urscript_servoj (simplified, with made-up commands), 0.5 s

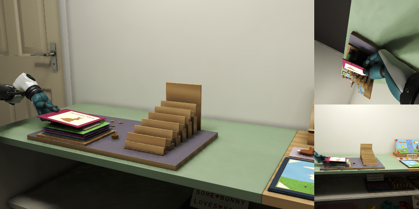R joints 21 -6 50 -56 -101 -54, 352 -344 84, -44 -89 9, 2 -10 -99, 0, tips 13 41 124, 24 53 125, 6 55 125, -10 43 56, -21 38 54. Torso joints 432. Base. Camera -793 -989 400, 95 21 -23, 21 -98 -1
servoj([0.3629, -0.1016, 0.8682, -0.9747, -1.7666, -0.9483])
rq_move(255)
set_thumb([0.013, 0.041, 0.124])
set_index([0.024, 0.053, 0.125])
set_middle([0.006, 0.055, 0.125])
set_ring([-0.010, 0.043, 0.056])
set_little([-0.021, 0.038, 0.054])
set_torso([0.432])
set_base([0.000, 0.000, 0.0000])

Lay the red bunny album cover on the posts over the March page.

servoj([0.3755, -0.1023, 0.8113, -0.9957, -1.7436, -0.8880])
set_thumb([0.016, 0.068, 0.112])
set_index([0.022, 0.044, 0.121])
set_middle([0.005, 0.043, 0.119])
set_little([-0.020, 0.038, 0.054])
